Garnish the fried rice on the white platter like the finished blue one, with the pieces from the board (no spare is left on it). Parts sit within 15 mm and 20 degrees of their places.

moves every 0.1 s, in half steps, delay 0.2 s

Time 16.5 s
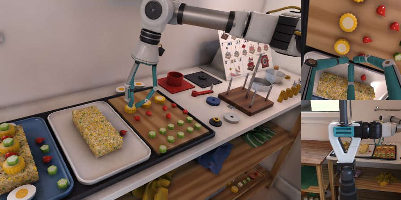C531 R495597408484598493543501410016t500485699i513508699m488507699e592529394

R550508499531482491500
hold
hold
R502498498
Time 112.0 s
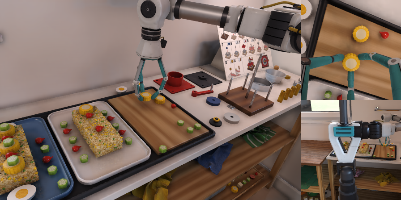C531 R503597425500600500543500410036t500476699i521512700m478512699e587526394

R436442359500536500500
R434460346500538498500
R430478340500538498500
R431494338498538500500
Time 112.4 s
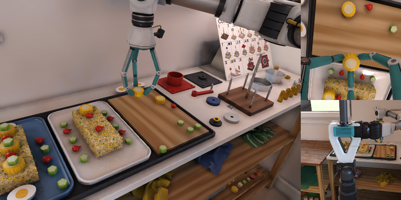C531 R494585404500600500524500403036t500476699i521512700m478512699e581522395

R430516340498538500500e422512496
R436536348498538500500
R449554378500534500500
R463564414500528500500
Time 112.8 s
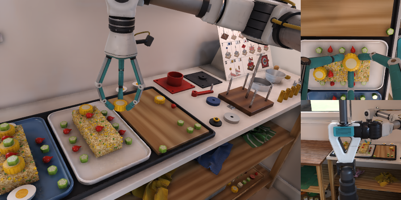C531 R484585382500600500506500400036t500476699i521512700m478512699e572523395

R481560452
R492548477
hold
R500512498
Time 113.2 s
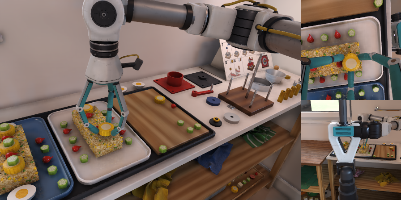C531 R478596369501600500492500400036t500476699i521512700m478512699e562528393

hold
R500500498
hold
hold
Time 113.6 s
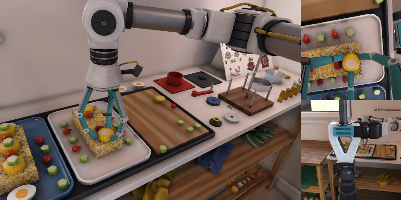C531 R478598369500600500491500400036t500476699i521512700m478512699e563529393

Rt500502500i497498499m503498500
Rt500501500i500500501m500500501
Rt500499500i501501500m499500500
Rt500498500i502501500m499501500
Rt500497499i502501499m498501499
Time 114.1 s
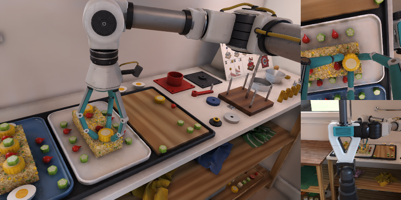C531 R478598369500600500491500400038t500476699i522513700m477513700e563529393

Rt500497500i503501500m498502500
Rt500496500i504502500m497502500
hold
hold
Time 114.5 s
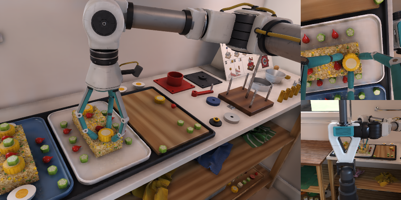C531 R478598369500600500491500400044t500472699i525514700m475514700e563529393

hold
R498486498
R498462498
R510450517
R533454552
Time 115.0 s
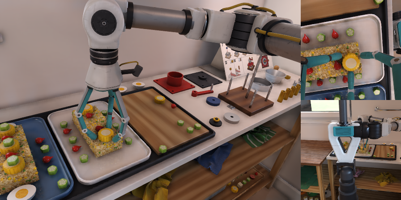C531 R478597369500600500491500400048t500470699i527515700m474515700e563529393

R557470592
R577484627
R587494646
R594500655
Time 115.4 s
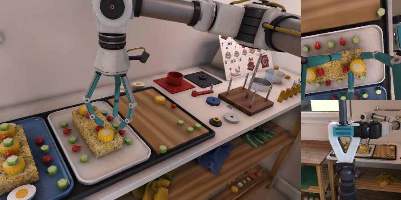C531 R483591377500600500491500400048t500470699i527515700m474515700e568526394

R594508655
R594512655
R594518655e569496493
R594524655e559498492
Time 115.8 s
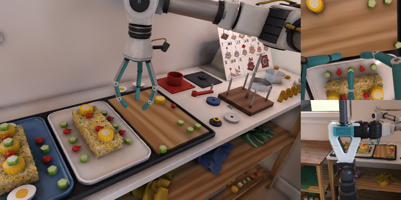C531 R498591402500600499491499400048t500470699i527515700m474515700e584525395

R587528644e545500493
R574530620
R553524586
R531514548502502500500
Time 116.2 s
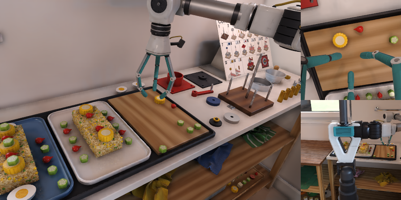C531 R512596426500600499491499400048t500470699i527515700m474515700e594525394

R514504520
hold
hold
hold
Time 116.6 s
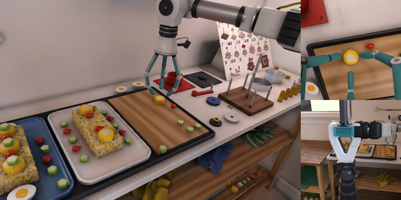C531 R518598435500600500491500400048t500470699i527515700m474515700e596526393

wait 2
R498520496
R498542496
R498552496
R500542498
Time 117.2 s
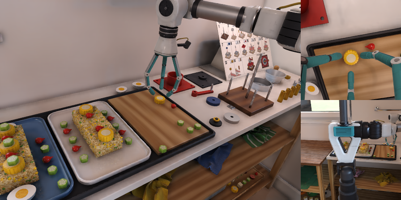C531 R518601435500600500491500400048t500470699i527515700m474515700e596527393

R500524498
hold
hold
hold
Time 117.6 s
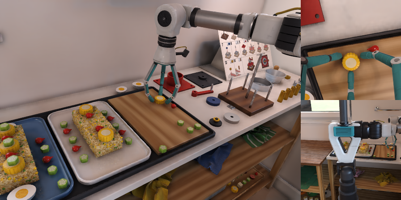C531 R517607435500600500491500400048t500470699i527515700m474515700e596529393

hold
Rt500502501i497498500m503498500
Rt500504501i495497500m505497500
Rt500505500i495497500
Rt500506500i495497500m505497500
Rt500506500i495497500m505497500
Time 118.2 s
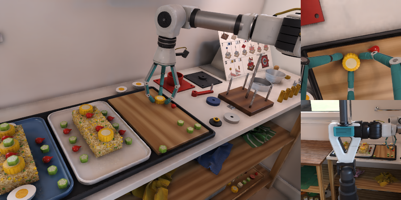C531 R517607435500600500491500400041t500473700i523513700m477513700e596529393

Rt500501499i498499499m502499499
Rt500504498i493496498m506497498
hold
R500492498i493497498
R500472496i494497498
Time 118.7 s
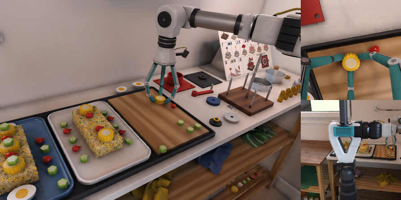C531 R517607435500600500491500400036t500476699i522512700m479512700e596529393

R495452491500498500500
R473444469500496500500
R446448440500494500500
R417456409500492500500
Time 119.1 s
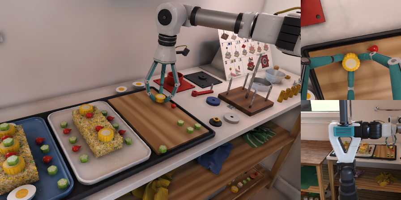C531 R517604435500600500491500400036t500476699i521512700m479512700e596528393

R399462391500490500500
R388468378500488500500e425494510
R385474373500488500500
R383480371500488500500
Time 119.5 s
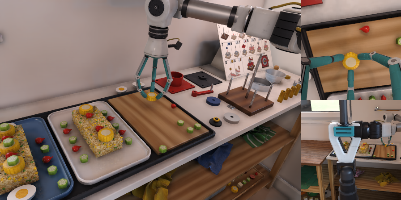C531 R507597424500600500495500400036t500476699i521512700m479512700e591526394

R383486369498488500500
R383492369498488500500
R385498373498488500500
R399504389500490500500
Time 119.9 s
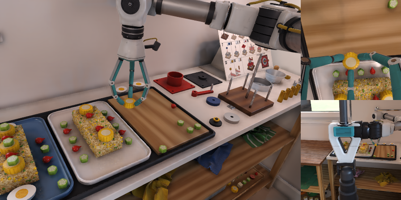C531 R488594404500600500501500400036t500476699i521512700m479512700e576526395

R419510409500492500500
R448518440
R473522467
R491520487500498502500
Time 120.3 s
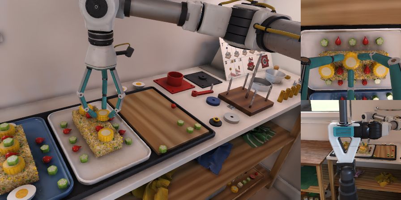C531 R472594386501600500507500400036t500476699i521512700m479512700e559527393

hold
Ri493499499
hold
hold
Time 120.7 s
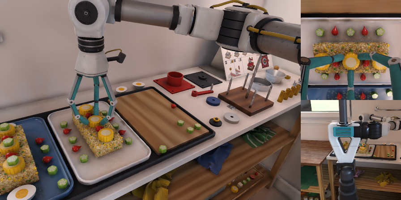C531 R468597382500600500508500400036t500476699i522511699m479512699e556529392

hold
R500500498
R500496498
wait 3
Rt500502500i497498499m503499499
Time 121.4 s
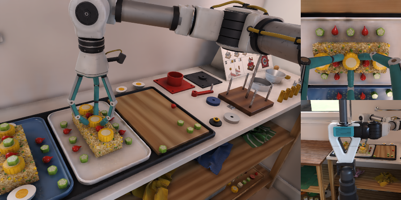C531 R468597382500600500509500400036t500476699i521513700m479512699e556529392

Rt500499500i500499500m501500500
Ri501500500m499500500
Rt500498500i501501500m499501500
Rt500498500i502502500m498501500
Rt500498500m498501500
Ri502501500m498501500
Rt500499500
R500486498m499501500
R500464498t500499500
R520450502
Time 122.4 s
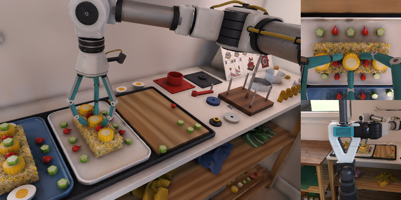C531 R468597382500600500509500400044t500472699i525514700m475514700e556529393

R553456512
R596470524500502500500
R627486534
R647496540e650494508
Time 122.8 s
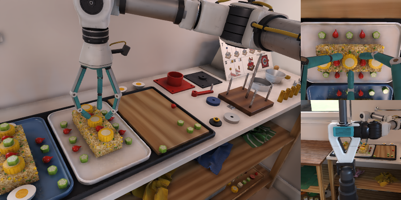C531 R472591384500600500509500400045t500472699i525514700m475514700e559526393

R655504540500502498500
R657510541
R657518541500502498500
R657524541
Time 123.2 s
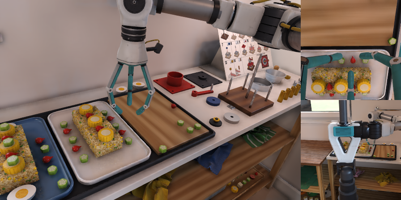C531 R495590390499600500507500400045t500472699i525514700m475514700e581525395

R655528540
R643532537500502498500
R621532531
R586526521
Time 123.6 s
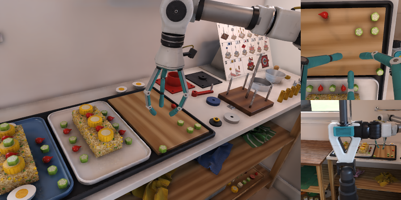C531 R520595397500600500507500400045t500472699i525514700m475514700e605525391

R549514511
hold
R504500498500500500500
hold
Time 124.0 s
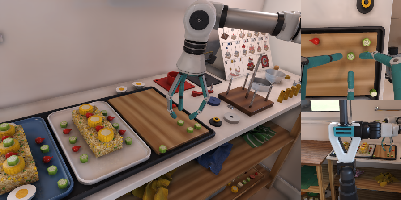C531 R533599401500600500506500400045t500472699i525514700m475514700e620525385

hold
Rt500502500i497498500m503499500
Rt500504500i495497500m505498500
Rm505497500
Rt500504500i496498500m504497500
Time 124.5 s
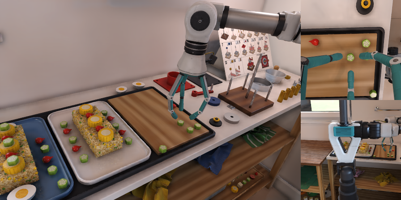C531 R534599401500600500506500400042t500473699i524514700m476514700e621525385

Rt500500501i499499500m501499500
Rt500504499i494496498m506497498
Rt500502500i499499500m501499500
Rt500503499i496498499m503498499
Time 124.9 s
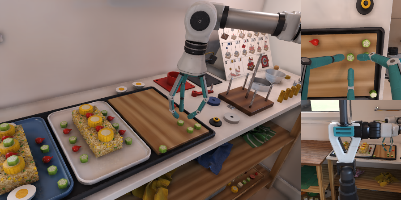C531 R534599401500600500506500400033t500476700i519511700m481511700e621525385

R500500498t500503499i496498499m503498499
R500520498t500500501i501501500m499501500
R500542498500498500500i503502501
R500550498t500499501
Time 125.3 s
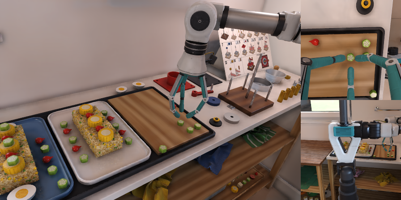C531 R534599401500600500506500400023t500480698i514508698m485508698e621525385

R498542498m499501501
R498524498
hold
hold
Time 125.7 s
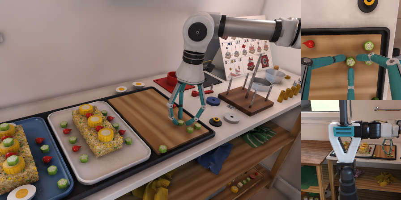C531 R534606401500600500507500400029t500479700i518510700m482511699e620527385

hold
R500498496
hold
Rt500505500i496498500m504497500
hold
Rt500505500i496497500m504497500
